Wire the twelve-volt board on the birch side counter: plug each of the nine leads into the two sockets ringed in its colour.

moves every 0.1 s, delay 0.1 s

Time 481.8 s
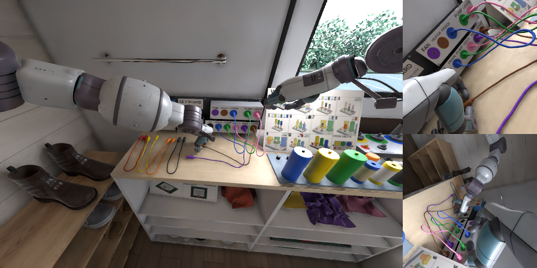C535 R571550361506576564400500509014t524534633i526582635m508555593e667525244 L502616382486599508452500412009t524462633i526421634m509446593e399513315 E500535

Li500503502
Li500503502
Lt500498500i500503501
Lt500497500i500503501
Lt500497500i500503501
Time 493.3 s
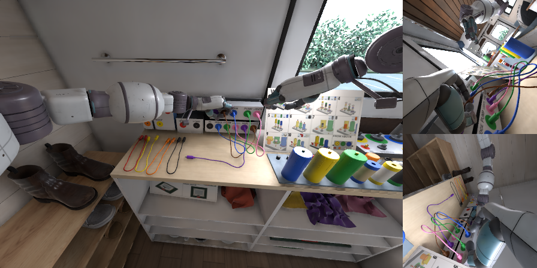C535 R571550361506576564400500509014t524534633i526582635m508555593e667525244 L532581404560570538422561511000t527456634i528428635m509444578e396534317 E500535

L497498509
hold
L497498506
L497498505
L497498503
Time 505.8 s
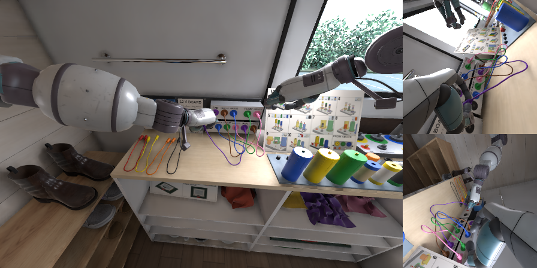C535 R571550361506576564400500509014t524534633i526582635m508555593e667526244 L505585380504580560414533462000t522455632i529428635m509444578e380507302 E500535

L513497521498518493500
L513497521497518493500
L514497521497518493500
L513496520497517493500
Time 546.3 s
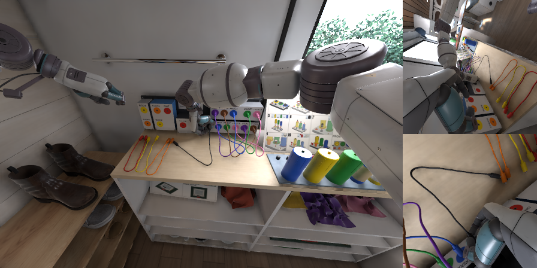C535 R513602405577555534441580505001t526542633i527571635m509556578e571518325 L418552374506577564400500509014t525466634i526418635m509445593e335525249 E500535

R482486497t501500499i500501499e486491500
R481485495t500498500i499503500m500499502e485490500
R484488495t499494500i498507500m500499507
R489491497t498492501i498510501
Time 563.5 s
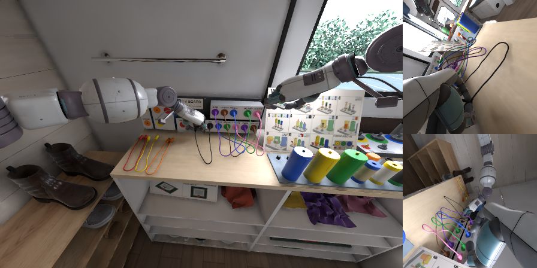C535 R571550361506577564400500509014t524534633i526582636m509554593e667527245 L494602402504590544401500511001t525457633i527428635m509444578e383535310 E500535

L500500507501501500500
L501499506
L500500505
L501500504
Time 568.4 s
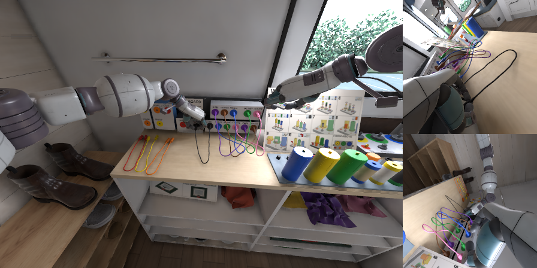C535 R571550361506577564400500509014t524534633i526582636m509554593e667527245 L494603404503597524401501511000t526456634i527428635m509444577e392537315 E500535

L500500503
hold
L500500502
Lt501484493i504517489m500500501
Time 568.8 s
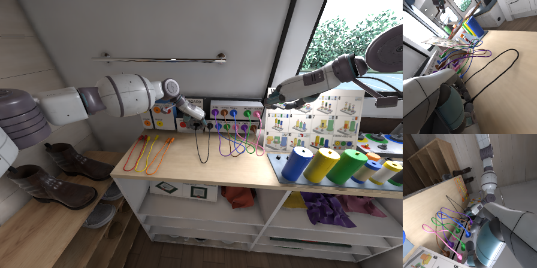C535 R571550361506577564400500509014t524534633i526582636m509554593e667527245 L494603405503597524401501511000t526456634i527428635m509444577e393537316 E500535

Lt501481491i504519487
Lt502479489i505522485
Lt503476488i506524483
Lt503474485i506526480
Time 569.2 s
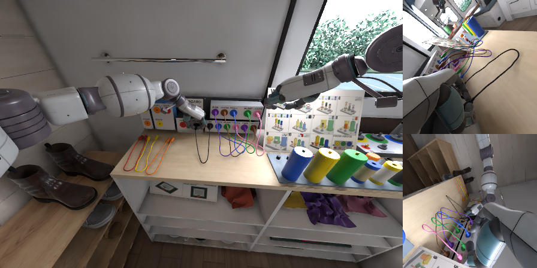C535 R571550361506577564400500509014t524534633i526582636m509554593e667527245 L494603405503597524401501511000t526456633i527429635m509444578e393537316 E500535

Lt503472484i506527479
L499500502
L499500503
hold
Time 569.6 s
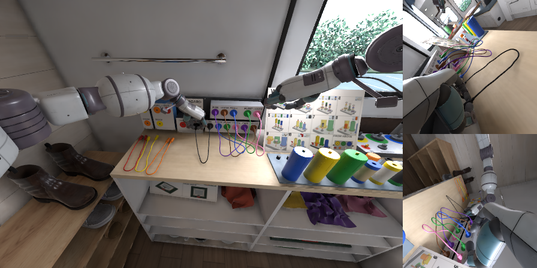C535 R571550361506577564400500509014t524534633i526582636m509554593e667527245 L494603405503597524401501511000t526456633i528428635m509444578e393537316 E500535

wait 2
L499500504
hold
L499500504
L499500504
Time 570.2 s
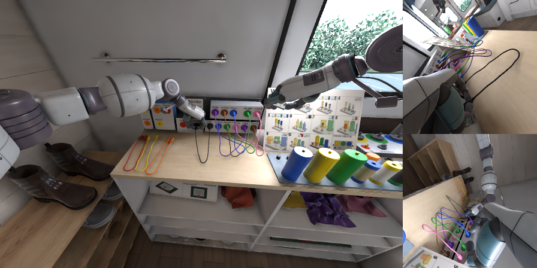C535 R571550361506577564400500509014t524534633i526582636m509554593e667527245 L494603405503597524401501511000t526456633i528428635m509444578e393538316 E500535

hold
hold
Lt503474485
hold
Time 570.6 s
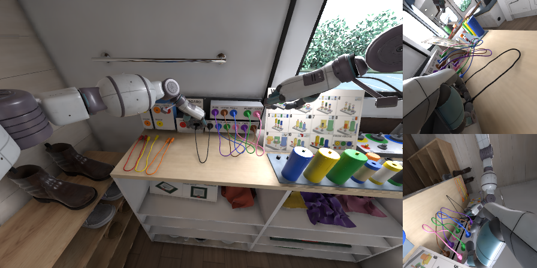C535 R571550361506577564400500509014t524534633i526582636m509554593e667527245 L494603405503597524401500511000t526456633i528428635m509444578e393538316 E500535

hold
L499499505e503496501
L499499506
L498499506500500500500
hold
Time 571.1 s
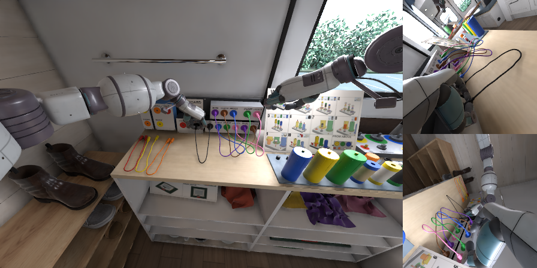C535 R571550361506577564400500509014t524534633i526582636m509554593e667527245 L494603406503597524401500511000t526456633i528428635m509444578e394538317 E500535

hold
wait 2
L498499503
L498499501t501480490i504522485
Lt500493497i501509495
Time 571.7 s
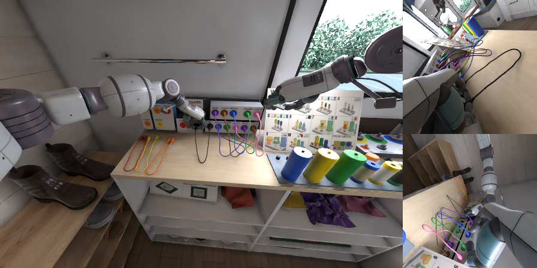C535 R571550361506577564400500509014t524534633i526582636m509554593e667527245 L494603406503597524401500511000t526456633i528428635m509444578e394537316 E500535

Lt501500500i500501500
Lt501501500i501500500
Li501499500
Lt500500499i500499499
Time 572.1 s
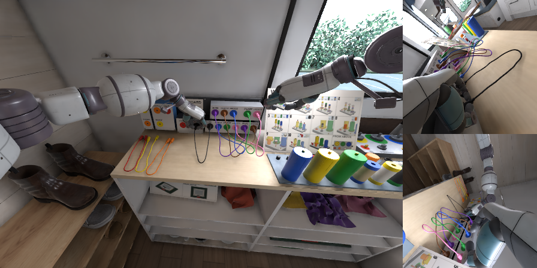C535 R571550361506577564400500509014t524534633i526582636m509554593e667527245 L494603406503597524401501511002t526458634i528427636m509444578e393537316 E500535

L500501500t500502499i499497499
Lt499505499i498494499m500502504
Lt499506500m500501507
Lt499503500i499497500m499501513
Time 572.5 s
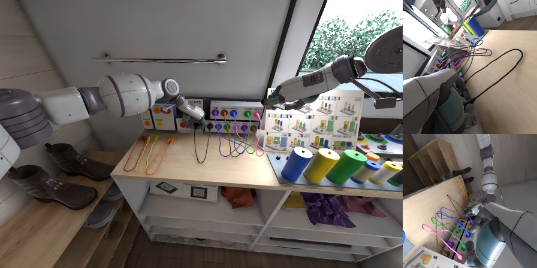C535 R571550361506577564400500509014t524534633i526582636m509554593e667527245 L494603406503597524401501511005t526460633i527424635m509445579e393537316 E500535

Lm499500512
L500501499505500500500t499499500m499498510
L501501498510499499500i500501500m500498508
L501501496512499499500m500499503
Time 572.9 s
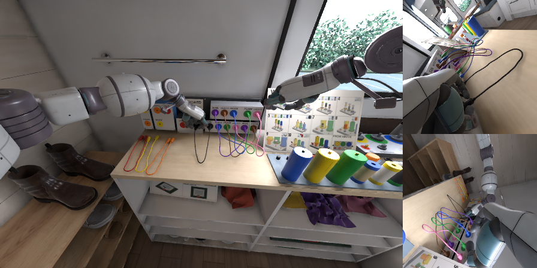C535 R571550361506577564400500509014t524534633i526582636m509554593e667527245 L494604406503596528401500511009t524463633i526420635m508445594e391537314 E500535

L501500496511499499500m500501498
L501500498508499499500m500501497
Lm500501497
L500500500
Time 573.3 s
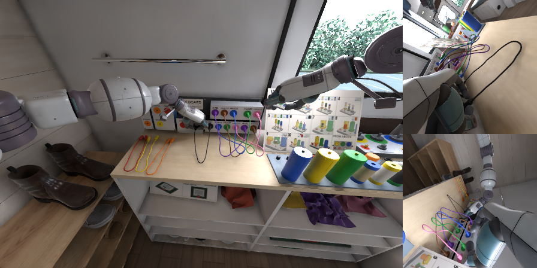C535 R571550361506577564400500509014t524534633i526582636m509554593e667527245 L494603405504591541400500509008t524462633i526421635m508445594e387537312 E500535

hold
Lt500497500i500503500
Lt500496500i500504500
Lt500496500i500504500
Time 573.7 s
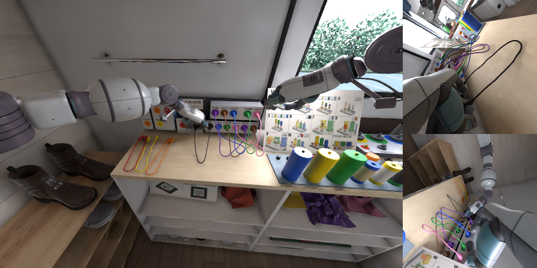C535 R571550361506577564400500509014t524534633i526582636m509554593e667527245 L494603405504591541400500509006t524461633i526423635m508446593e386537312 E500535

Lt500497500i500504500
Lt500497500i501504500
Lt500497500i501504500
Lt501497498i501504498m500500499
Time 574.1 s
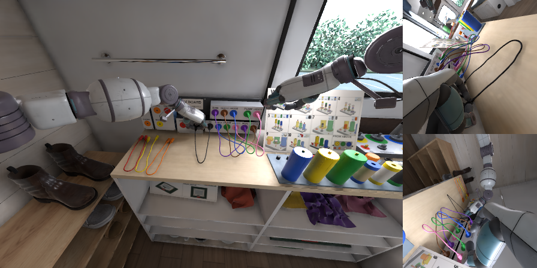C535 R571550361506577564400500509014t524534633i526582636m509554593e667527245 L494603405504591541400500509001t524458633i527427635m508446593e386537312 E500535

Lt502486492i502513492m500500497
Lt503476485i504522485m500501496
Lt504473483i505525483m500500496
Lt504475485i505524485m500500496
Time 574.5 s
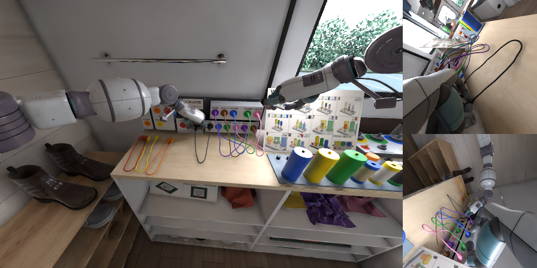C535 R571550361506577564400500509014t524534633i526582636m509554593e667527245 L494603405504591541400500509000t524457633i527428635m508446590e386537312 E500535

Lt503478488i503521488m501500496
Lt502482490i502517490m501500496
Lt502486492i502513492m500500496
Lt502483491i499514491m500500496
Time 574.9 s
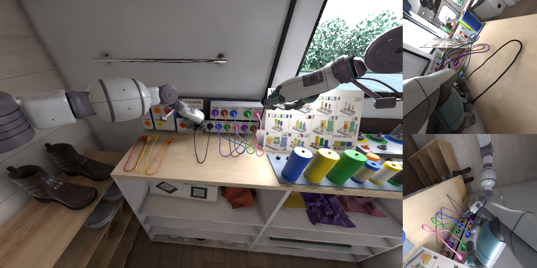C535 R571550361506577564400500509014t524534633i526582636m509554593e667527245 L494603405504591541400500509000t524457633i534431635m509446585e386537312 E500535

Lt503480489i497515490m500500496
Lt504478488i501520487m500500496
Lt504475485i505523484m500499497
Lt505472483i506525482
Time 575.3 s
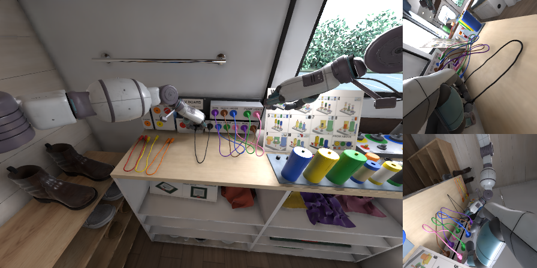C535 R571550361506577564400500509014t524534633i526582636m509554593e667527245 L494604405504591541400500509000t525457634i528429636m509446579e386537312 E500535

Lt502485492i502513492m500499500
Lt499500500i499500500m500501501
Lt500501500i499499500
Lm500501501
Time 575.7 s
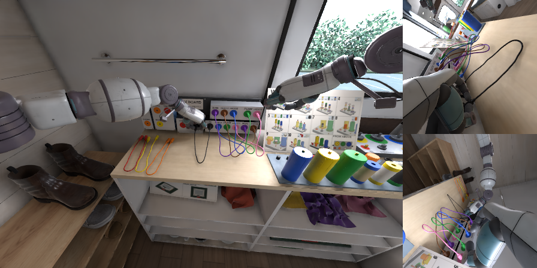C535 R571550361506577564400500509014t524534633i526582636m509554593e667527245 L494603405504591541400500509000t524458634i527428636m509446580e386537312 E500535

Lt500502500i500498500
Li500498500
Lt500505500i500495500m500500501
Li499494500m500500506
Lt500503500m500500508
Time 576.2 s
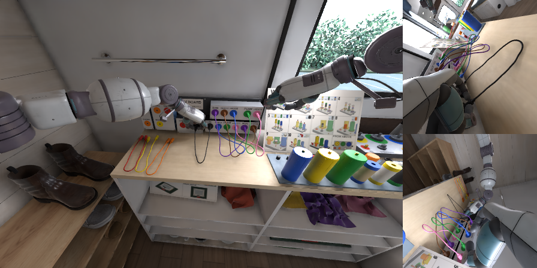C535 R571550361506577564400500509014t524534633i526582636m509554593e667527245 L494603405504591541400500509006t524461634i527424636m509446581e386537312 E500535

Li499498499m500500508
Li500500499m500499507
hold
L500501500t500499500
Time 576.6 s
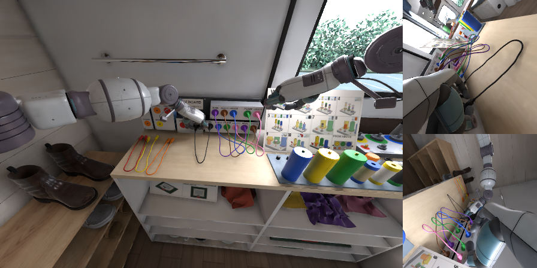C535 R571550361506577564400500509014t524534633i526582636m509554593e667527245 L494603405504591541400500509009t524463634i526421635m509446591e386537312 E500535

L499504500e500498500
Lm500500501
L499502500
hold
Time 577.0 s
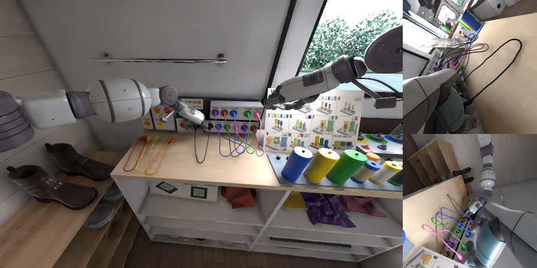C535 R571550361506577564400500509014t524534633i526582636m509554593e667527245 L494604405504591541400500509009t524462634i526421635m509446593e386536312 E500535

Lt500497500i500503500
Lt500496500i501505500
Lt500496500
Lt500497500i501505500
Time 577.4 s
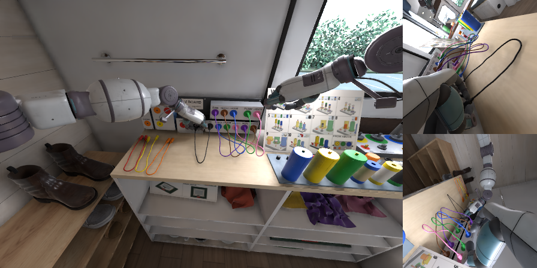C535 R571550361506577564400500509014t524534633i526582636m509554593e667527245 L494604405504591541400500509004t524459634i527424635m509446593e386536312 E500535

Lt500497500i500502500
Lt500497498i500504498m500500499
Lt502486492i503514492m500500496
Lt504477485i505523485
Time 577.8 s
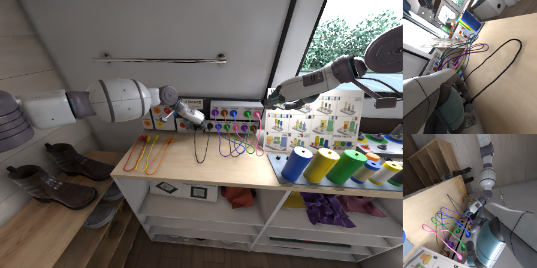C535 R571550361506577564400500509014t524534633i526582636m509554593e667527245 L494604405504591541400500509001t524457633i527427635m509445592e386536312 E500535

L500499500t504475484i505524484m500500496
L501497500t504474485i504525484m500500496
L501495500m500500496
Lm500500496
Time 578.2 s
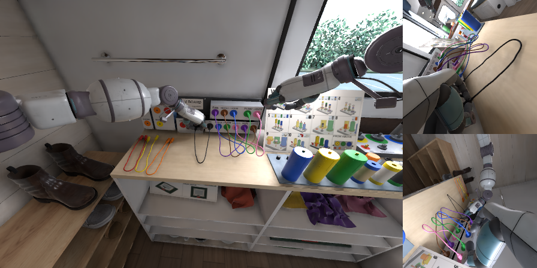C535 R571550361506577564400500509014t524534633i526582636m509554593e667527245 L494604405504591541400500509000t524456632i528428635m509445586e387536312 E500535

Li505526483m500500496
hold
Lm500500496
hold
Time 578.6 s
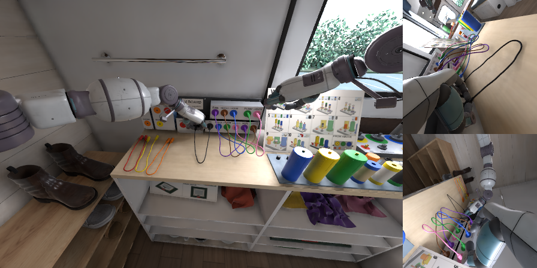C535 R571550361506577564400500509014t524534633i526582636m509554593e667527245 L494604405504591541400500509000t524456632i528428635m509445582e386536312 E500535

hold
L500498503m500499498
L500497505
L500497505
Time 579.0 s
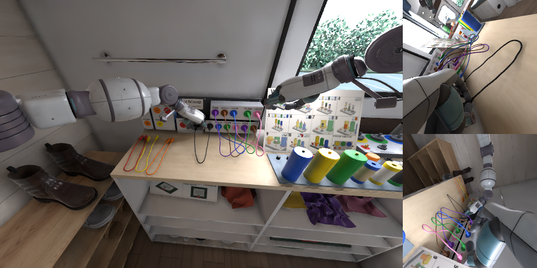C535 R571550361506577564400500509014t524534633i526582636m509554593e667527245 L494604405504591540400500509000t525456632i528428635m509444579e387536312 E500535

hold
hold
L500498505497498500500
L501498506494496500500
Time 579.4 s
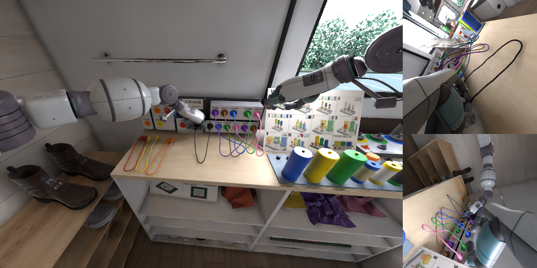C535 R571550361506577564400500509014t524534633i526582636m509554593e667527245 L494604406504592539400500509000t525456632i528428635m509444578e387536313 E500535

L501498505495496500500
hold
hold
L499498506
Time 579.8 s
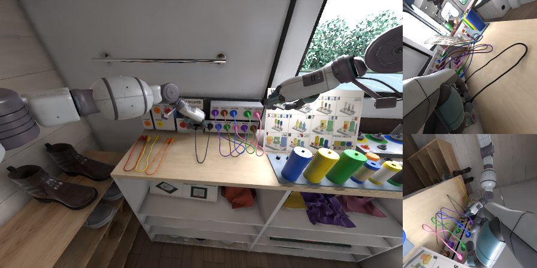C535 R571550361506577564400500509014t524534633i526582636m509554593e667527245 L494604406502594535400501505000t525456632i528428635m509444578e389536313 E500535

L499498509
L499498510
L499498511
hold
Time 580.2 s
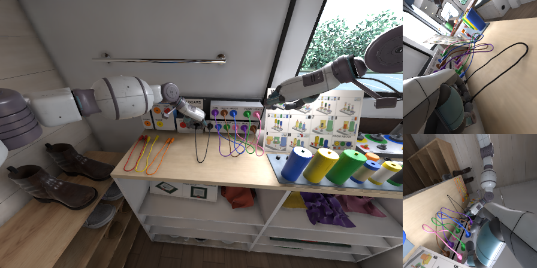C535 R571550361506577564400500509014t524534633i526582636m509554593e667527245 L494604407503594535400500506000t525456632i528428635m509444578e389536314 E500535

hold
L499499506
L499499504
hold
hold
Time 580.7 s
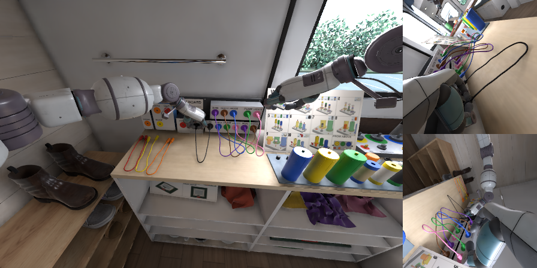C535 R571550361506577564400500509014t524534633i526582636m509554593e667527245 L495604407503593536400501506000t525456632i528428635m509444578e389537314 E500535

L499498504
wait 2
L499498503t501486493i502514492
L499497502t501500500i500501500
L498491500t500501500i501500500e500491500
L498484499i501500500
L499477496t500500499i500500499
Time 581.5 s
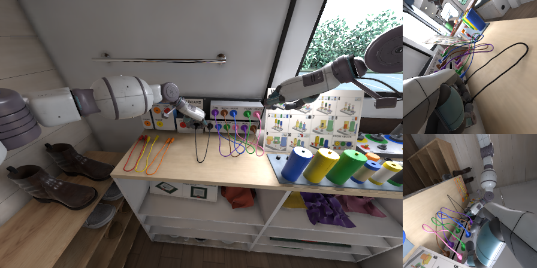C535 R571550361506577564400500509014t524534633i526582636m509554593e667527245 L494601407502593536400500506001t525457633i528427636m509444578e389534313 E500535

L499476494t500502500i500498500
L500480495t500505500i499494500m500501504
L500487497t499509501i498491500m500501507
L500495498t499507501m500500507
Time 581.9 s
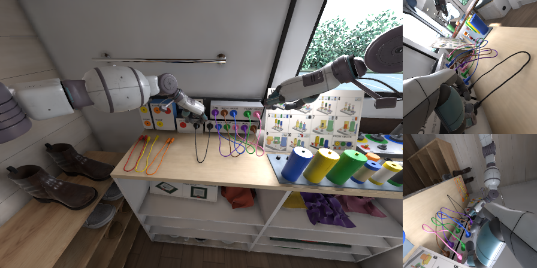C535 R571550361506577564400500509014t524534633i526582636m509554593e667527245 L494593405502593536400501505003t525459632i527425636m509445579e387531312 E500535

Lm500500508
L500500500m500500507
Lm500500506
hold
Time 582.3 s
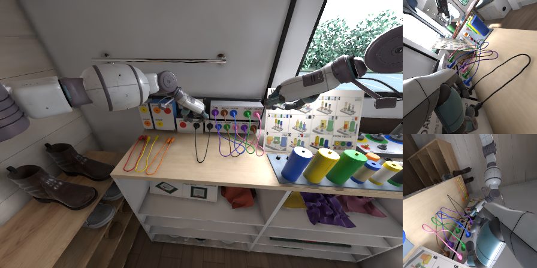C535 R571550361506577564400500509014t524534633i526582636m509554593e667527245 L494592405502594535400501505013t524466633i526418635m509446589e387530312 E500535

hold
L495501495500497500500e493493495
L488503489499493500500e486488490
L482503484499489500500
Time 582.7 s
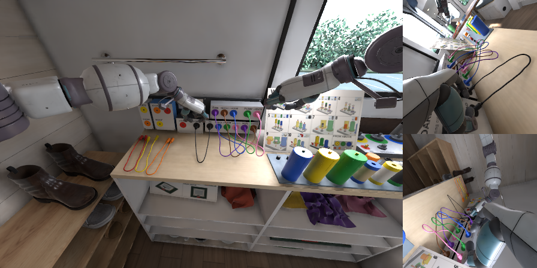C535 R571550361506577564400500509014t524534633i526582636m509554593e667527245 L493592404502594535400501504014t524466633i526418635m509445592e387529311 E500535

L479503481499487500500
L475505478498485500500
L473507475498483500500
L471507474498482499500e474481475
